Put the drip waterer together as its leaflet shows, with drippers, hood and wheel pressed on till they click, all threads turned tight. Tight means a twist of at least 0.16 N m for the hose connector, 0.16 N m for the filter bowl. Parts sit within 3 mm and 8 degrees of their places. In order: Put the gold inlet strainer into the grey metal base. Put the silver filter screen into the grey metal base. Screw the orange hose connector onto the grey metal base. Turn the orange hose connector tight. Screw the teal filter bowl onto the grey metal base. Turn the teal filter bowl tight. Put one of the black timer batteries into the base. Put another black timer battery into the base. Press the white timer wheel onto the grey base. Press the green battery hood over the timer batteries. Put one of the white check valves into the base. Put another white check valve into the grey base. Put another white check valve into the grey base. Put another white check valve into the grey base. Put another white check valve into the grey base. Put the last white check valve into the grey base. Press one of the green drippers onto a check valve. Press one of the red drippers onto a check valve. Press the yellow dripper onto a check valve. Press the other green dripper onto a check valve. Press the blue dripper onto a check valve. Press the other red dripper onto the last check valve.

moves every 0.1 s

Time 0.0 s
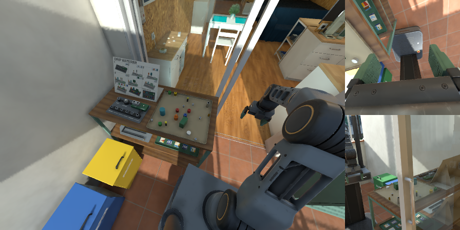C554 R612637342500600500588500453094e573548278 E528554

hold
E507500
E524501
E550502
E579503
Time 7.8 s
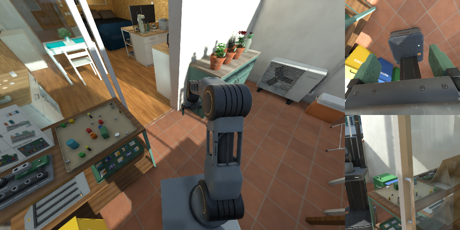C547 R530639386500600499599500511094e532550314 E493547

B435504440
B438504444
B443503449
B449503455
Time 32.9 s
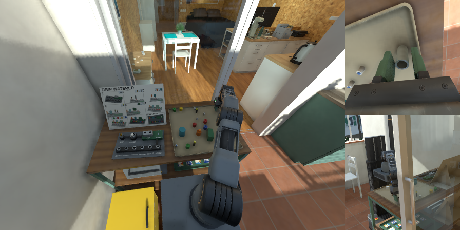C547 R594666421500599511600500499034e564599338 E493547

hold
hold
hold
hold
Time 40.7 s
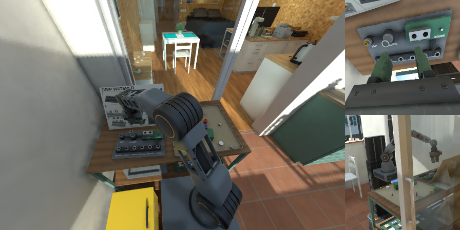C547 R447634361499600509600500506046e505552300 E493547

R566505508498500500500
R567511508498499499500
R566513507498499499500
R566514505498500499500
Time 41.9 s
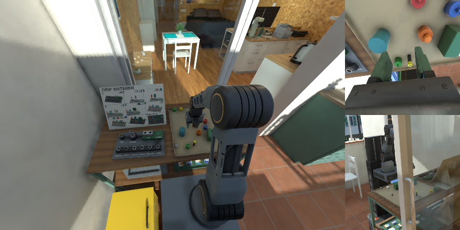C547 R534649364499600501600501507046e536544298 E493547

R537513498
R527512499499500499500
R516510500
R508507500
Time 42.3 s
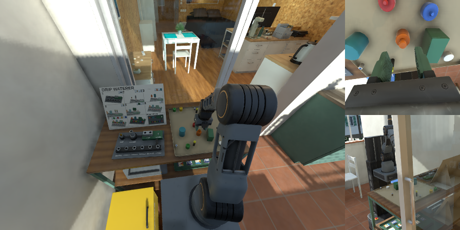C547 R546653363499600500600501507046e540545302 E493547

R503504500
hold
hold
hold
hold
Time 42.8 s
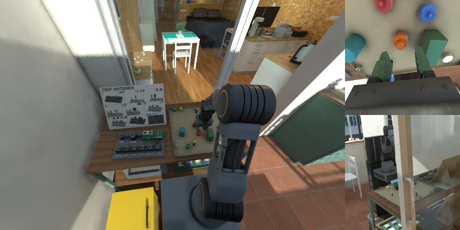C547 R547654363500600500600500507046e540546302 E493547

R498505503
R497512506
R497520506
R499526503
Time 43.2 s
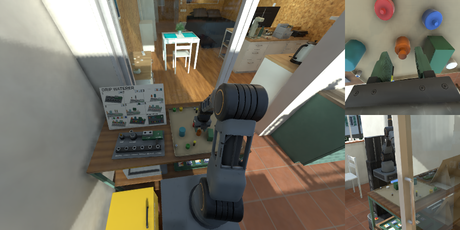C547 R546661365500600500600500507046e540548307 E493547

R500526500
R500522500
R500515500
R500509500
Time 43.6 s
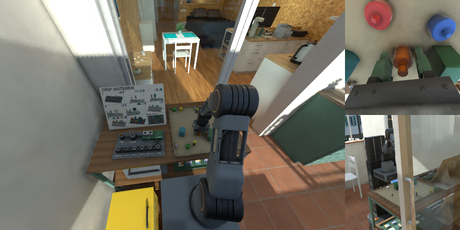C547 R546669365500600500600500507046e541552313 E493547

R500504500
hold
R500500500
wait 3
R500500500500500500460
R500500500500500500460
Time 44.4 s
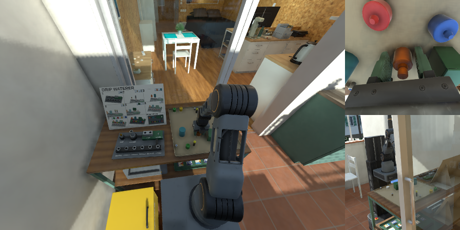C547 R546670365500600500600500507046e541553314 E493547

R500500500500500500460
R500500500500500500460
R500500500500500500464
hold
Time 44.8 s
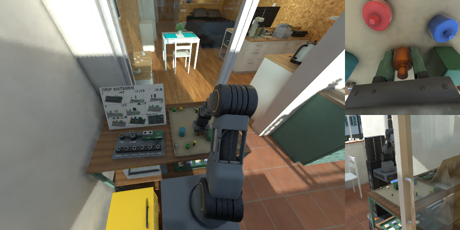C547 R546670365500600500600500507033e541553314 E493547

R500494500
R499485500500499500500
R492474499500495500500
R480466498500491500500
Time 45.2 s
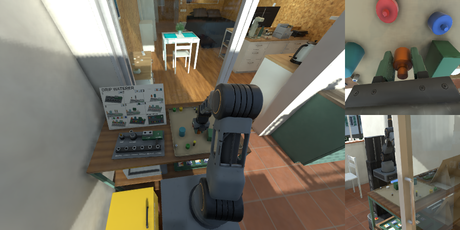C547 R543662365500600500599500512033e540550309 E493547

R465465498500488500500
R452470497500486500500
R442476497500484500500
R437484496500483500500
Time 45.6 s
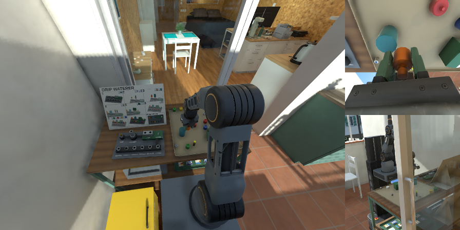C547 R522650364501600501594499533033e533545300 E493547

R435490497499484501500
R435494496499484501500
R434496496500484501500
R434497496500484501500
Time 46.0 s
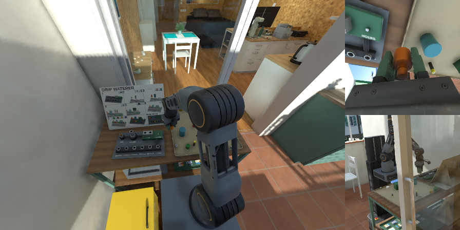C547 R494647363500600500584500555033e523546300 E493547

R434498496500484501500
R435499497500484501500
R434498496500483500500
R435498496500484500500
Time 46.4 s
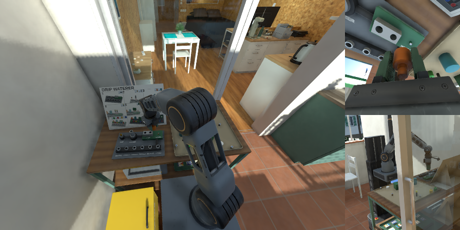C547 R470646361501600500570500571033e511551303 E493547

R434499496500484501500
R434500496500484501500
R435502496500484500500
R434504496500484500500
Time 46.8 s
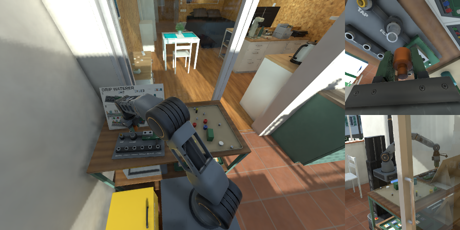C547 R441646360501600500551500586033e496561305 E493547

R439508497500485501500
R449512498500487501500
R462515498500490501500
R474518499500492501500
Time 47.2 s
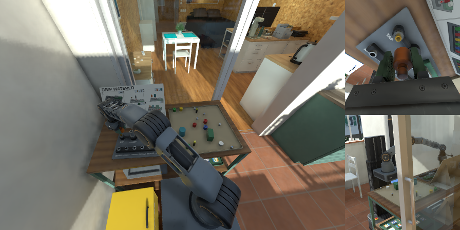C547 R418651359500600500532500595033e483576308 E493547

R485517500500495500500
R494512501500498500500
R498506500
R500503500
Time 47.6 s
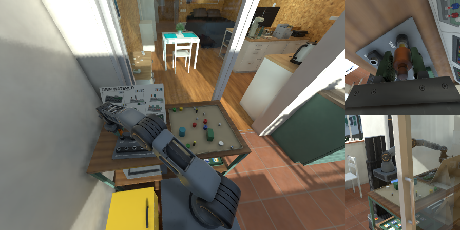C547 R415655359500600500529500596033e480582309 E493547

hold
hold
R500500500
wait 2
R501507499501500504500
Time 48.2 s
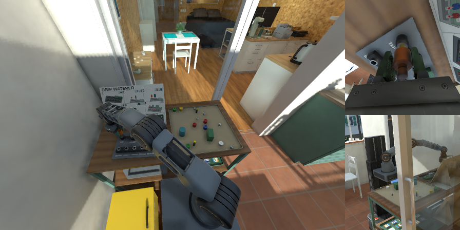C547 R415655359500600500529500596033e480583309 E493547

R502514498502500507500
R502513499502500509500
R501507500502500508500
R501504500501500505500
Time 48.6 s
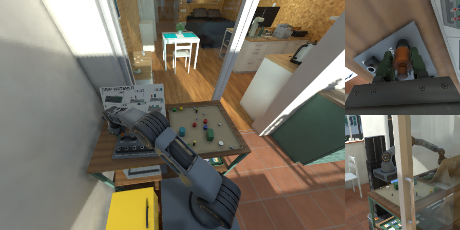C547 R415661358488599503529501596033e482577308 E493547

R501503500
R500502501
R499501501
R498501500500500498500
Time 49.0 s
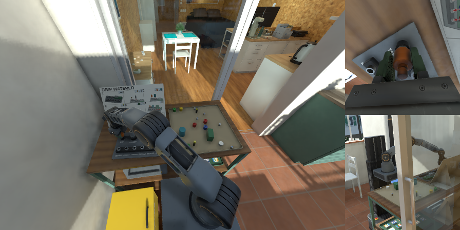C547 R415661359488599503529501596033e482577309 E493547

R498501500499500497500
R498501500499500495500
R499500501498500494500
R500501500498500494500
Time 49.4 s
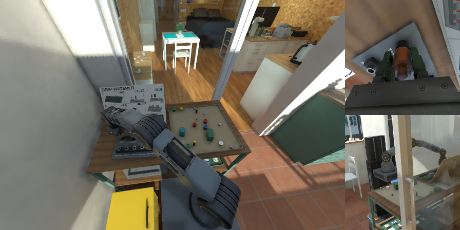C547 R415662359496600500529501596033e480582309 E493547

R500501500499500494500
hold
hold
hold
R500502500
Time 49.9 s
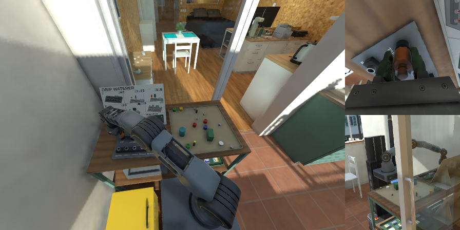C547 R415662358500600500529500596033e479585310 E493547

R500503500499502500500
R500502500499515500500
R500500500500530500500
R500500500500541500500
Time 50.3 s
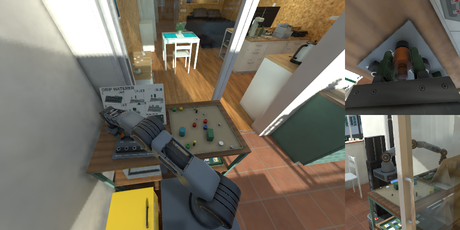C547 R415663359500600500550500587033e478586310 E493547

R500500500500548500500
R500500500500552500500
R500500500500552500500
R500500500500551500500
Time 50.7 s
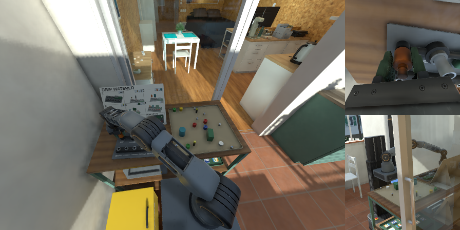C547 R415663359500600500596500529033e478586310 E493547

R500500500500551500500
R500500500500552500500
R500500500500551500500
R500500500500552500500
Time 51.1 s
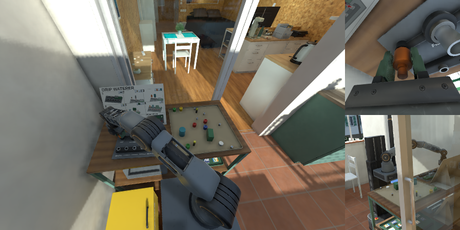C547 R415663359501600500589499454033e478586310 E493547

R499500500500552501500
R499500500500551501500
R499500500500552500500
R499500500500552500500
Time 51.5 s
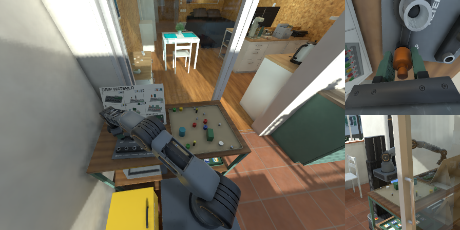C547 R415663359501600500530499405033e478586310 E493547

R499500500500551501500
R499500500500546501500
R499500500500537500500
R499500500500522500500
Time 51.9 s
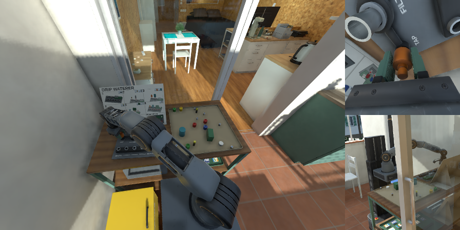C547 R415663358501600499464500407033e478585310 E493547

hold
hold
hold
R499500500500500501510
R499500500500500501508
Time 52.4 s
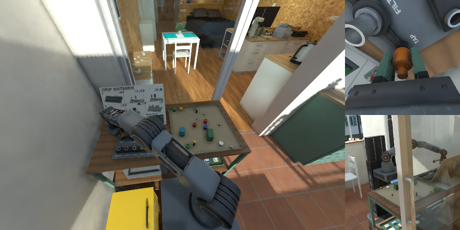C547 R415663358500600499457500409033e479585310 E493547

hold
hold
hold
hold
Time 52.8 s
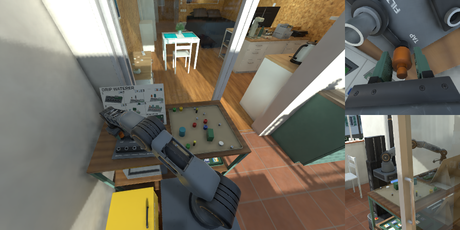C547 R415663358500600500457500410043e479585310 E493547

R500500500500491500500
R500500500500476500500
R500500500500462500500
R501500500500453500500
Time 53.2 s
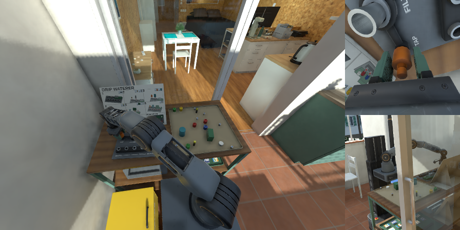C547 R415663358500600499480499402041e479585310 E493547

R501500500500448500500
R500499501500447500500
R500500501500446500500
R500500500500446500500
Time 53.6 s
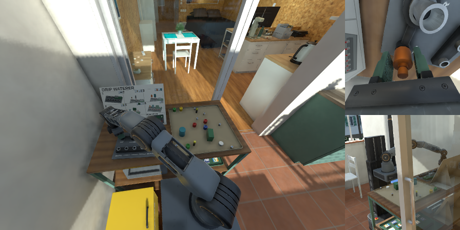C547 R415663359500600499563499422041e479586310 E493547

R500500500500447500500
R500500500501447500500
R500500500500446500500
R500499499500446500500
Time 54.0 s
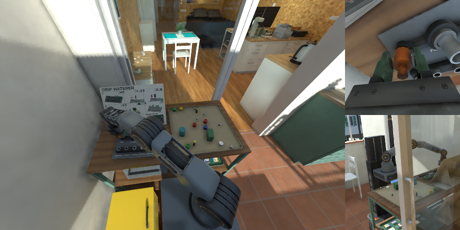C547 R415663358500600499600500491041e478586310 E493547

R500500500500446500500
R500500500500446500500
R500500500500447500500
R500500500500446500500
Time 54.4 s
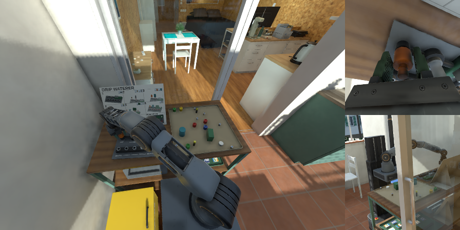C547 R415663358500600499575500566041e479586310 E493547

R500500500500447500500
R500500500500447500500
R500500500500446500500
R500499500500446500500
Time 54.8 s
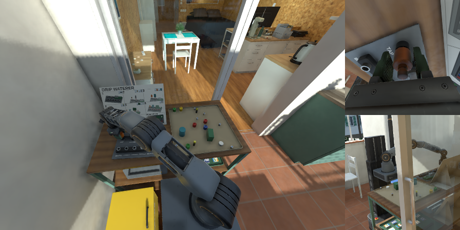C547 R415663358500600499504501600041e478586310 E493547

R500500500500447500500
R500500500500447500500
R501500500500446500500
R501500500500446500500
